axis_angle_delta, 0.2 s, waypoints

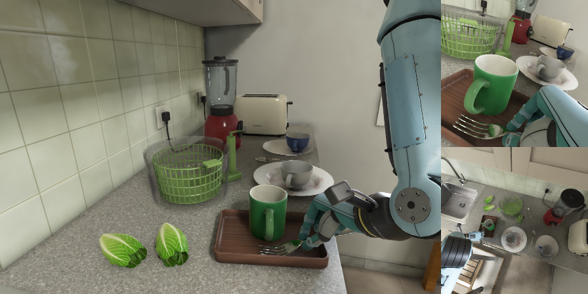R 170 447 35, 4 44 -90, 93 31 19, 0, tips 15 37 125, 16 55 126, 6 44 68, -10 41 60, -21 40 54. Camera -268 469 370, 90 30 -33, 31 -95 -3

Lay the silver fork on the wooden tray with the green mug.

position: -0.1 1.4 -0.7; rotation: 0.92 0.28 -0.27 4.0; thumb: 0.1 0.6 -0.2; index: 0.1 -0.6 -0.2; middle: 0.0 0.0 0.0; ring: 0.0 0.0 0.0; little: 0.0 0.0 0.0
